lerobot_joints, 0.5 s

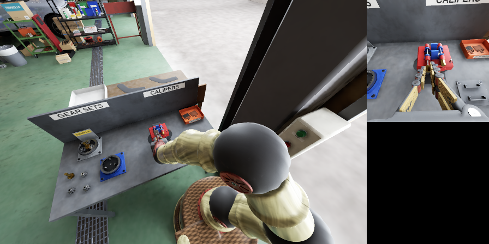R joints -35 -25 61 113 -119 27 -37, 495 193 220, 75 4 -65, 6 -100 1, 12. Torso joints 246. Camera 37 168 931, 59 -20 -78, -32 -95 0
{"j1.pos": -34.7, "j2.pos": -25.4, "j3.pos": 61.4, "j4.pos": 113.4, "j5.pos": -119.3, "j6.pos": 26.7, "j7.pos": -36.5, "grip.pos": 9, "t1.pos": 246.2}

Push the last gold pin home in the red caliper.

{"j1.pos": -32.6, "j2.pos": -23.3, "j3.pos": 62.5, "j4.pos": 109.2, "j5.pos": -121.7, "j6.pos": 26.0, "j7.pos": -36.0, "grip.pos": 0, "t1.pos": 246.2}
